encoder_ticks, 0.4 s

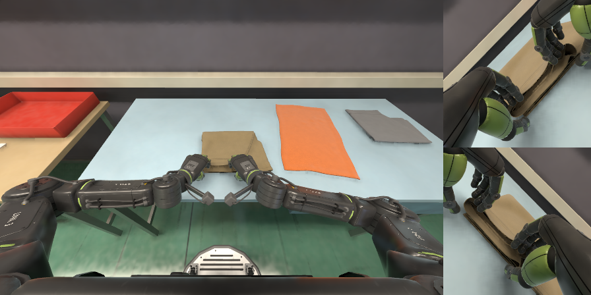R joints 40 41 -73 132 -2 -71 64, 417 -50 874, 35 13 -93, 86 35 37, 27, tips 15 26 124, 21 68 125, 4 68 125, -12 68 122, -28 70 109. L joints 55 45 -89 133 -1 -71 77, 418 68 875, 35 -11 -93, -87 34 -37, 27, tips 15 -26 125, 21 -67 125, 4 -68 125, -13 -68 122, -28 -70 110. Torso joints 411. Base. Head 0 49. Camera 100 0 1377, 66 0 -75, 0 -100 0
2506,2510,1214,3549,2029,1240,2779,27,15,26,124,21,68,125,4,68,125,-12,68,122,-28,70,109,2670,2562,1041,3562,2037,1238,2920,27,15,-26,125,21,-67,125,4,-68,125,-13,-68,122,-28,-70,110,411,0,0,2048,2049,2602

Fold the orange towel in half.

2519,2521,1226,3578,2114,1212,2769,26,15,27,124,21,68,125,4,68,125,-12,68,122,-27,70,109,2700,2574,1040,3591,2127,1228,2915,27,15,-26,124,21,-67,125,4,-68,125,-13,-68,122,-28,-70,110,411,0,0,2048,2050,2602
